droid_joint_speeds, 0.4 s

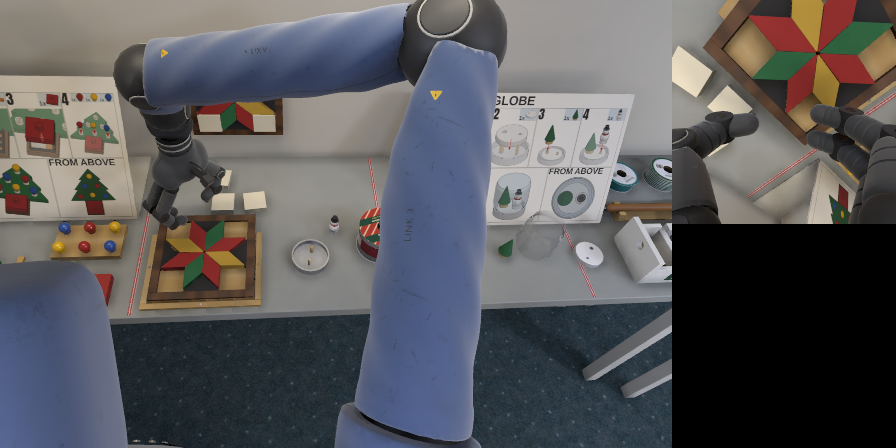R joints 119 -1 -108 103 -65 24 43, 612 220 74, -1 0 -100, -88 47 1, 52, tips 0 -38 162, 15 36 163, -15 36 163. Torso joints 504. Base. Camera 78 -155 859, 59 8 -80, 23 -97 7

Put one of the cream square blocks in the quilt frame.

[-0.11, -0.03, -0.05, -0.46, -0.16, 0.06, 0.81, 0.66, 0.000, 0.000, 0.000, 0.000, 0.000, 0.000, 0.000, 0.000, 0.000, -0.002, 0.000, 0.000, 0.000]
